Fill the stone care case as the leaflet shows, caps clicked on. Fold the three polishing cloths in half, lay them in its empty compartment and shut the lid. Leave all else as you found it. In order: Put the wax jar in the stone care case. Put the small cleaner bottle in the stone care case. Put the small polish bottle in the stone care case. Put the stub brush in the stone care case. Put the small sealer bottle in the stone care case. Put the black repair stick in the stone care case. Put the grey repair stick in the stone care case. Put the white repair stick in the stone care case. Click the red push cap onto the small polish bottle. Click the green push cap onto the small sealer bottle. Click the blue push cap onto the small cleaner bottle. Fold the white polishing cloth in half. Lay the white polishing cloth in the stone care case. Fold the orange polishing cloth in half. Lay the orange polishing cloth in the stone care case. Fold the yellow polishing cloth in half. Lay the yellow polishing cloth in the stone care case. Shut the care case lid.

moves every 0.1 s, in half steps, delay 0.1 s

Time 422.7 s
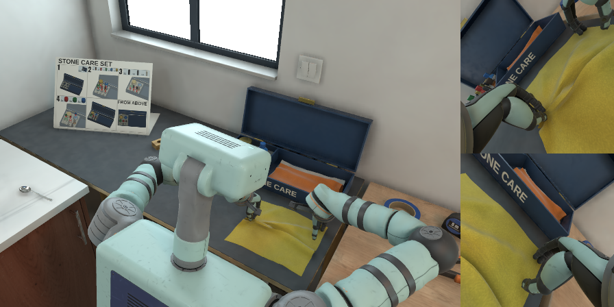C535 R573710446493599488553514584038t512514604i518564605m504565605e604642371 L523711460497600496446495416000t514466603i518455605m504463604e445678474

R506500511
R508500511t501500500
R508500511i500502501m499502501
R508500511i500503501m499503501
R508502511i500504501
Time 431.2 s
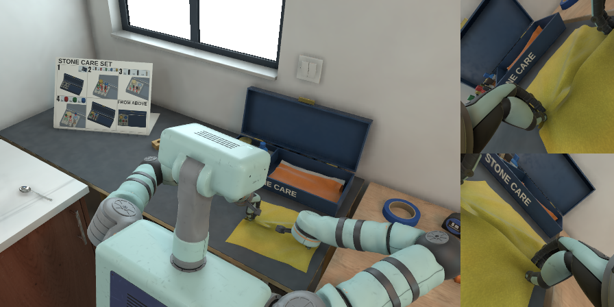C535 R567711435504600507553492584015t513526604i517553604m503554605e605641367 L523711460497600496446495416000t514466603i518455604m504463604e445678474

Rt501512496i500493498m500496499
Rt500501500i500501500m500501500
Rt501506499i500499500m500499500
Rt499491503i500505502m500502501
R500498498t499490503
Rt499488503
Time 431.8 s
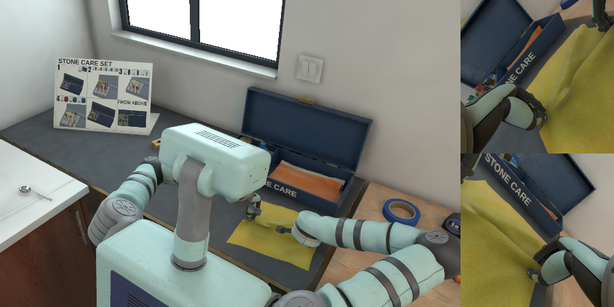C535 R567711436504600507553491584009t513531603i517552605m503554605e605641367 L523711460497600495446495416000t514466603i518455604m504463604e445678474

Rt499488502
Rt499488502
Rt499488502
Rt499488502
hold
Rt499488501
hold
Rt500488501
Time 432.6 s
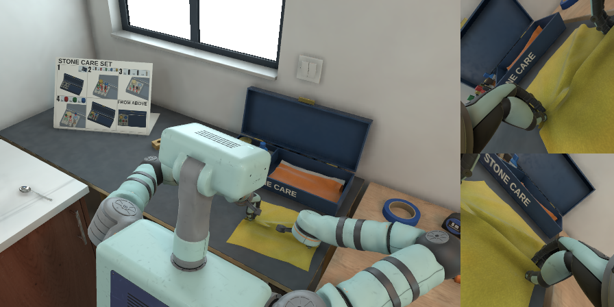C535 R567711436504600508553491584016t513525604i517554605m503554605e605641367 L523711460497600495446495416000t514466603i518455604m504463604e445678474

hold
hold
Rt500490502
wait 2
Rt500494501i500499500m500499500
Rt501500500i500498500
R497502496t501510497i500493498m500497499
Rt500502500i500499500m500499500
Rt501508498i500495498m500498499
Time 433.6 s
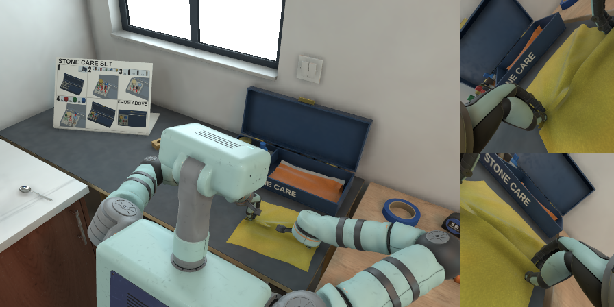C535 R567711435504600507553492584012t513527604i517550604m503552605e605641367 L523711460497600496446495416000t514466603i518455604m504463604e445678474

Rt501514495i500492497m500495498
Rt502518493i500488495m500494497
Rt501512496i500493498m500495499
Rt501511496i499493498
R500500498t503522489i499485494m501493498
